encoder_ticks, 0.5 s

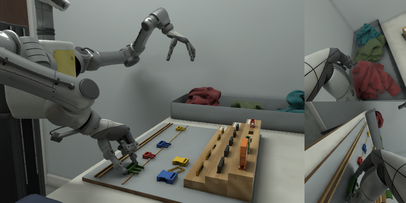R joints 119 116 -146 139 -134 17 172, 406 -345 27, 53 -21 -82, 41 91 3, 26, tips 13 19 134, 15 76 135, 7 47 77, -10 44 68. L joints 61 73 -23 123 75 -100 56, 591 324 294, 0 0 -100, -100 0 0, 104, tips 9 10 133, 25 -112 135, 6 -113 135, -11 -113 131. Torso joints 591. Base. Camera 490 -987 329, -3 98 -19, 100 3 0
3398,3365,391,3632,519,2237,4009,26,13,19,134,15,76,135,7,47,77,-10,44,68,2740,2877,1791,3452,2901,907,2681,104,9,10,133,25,-112,135,6,-113,135,-11,-113,131,591,0,0,2048

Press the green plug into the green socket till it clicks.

3324,3315,585,3610,803,2369,3716,10,18,61,120,23,35,117,7,47,72,-11,44,63,2740,2876,1790,3450,2900,908,2680,104,9,10,133,25,-112,135,6,-113,135,-11,-113,131,591,0,0,2048
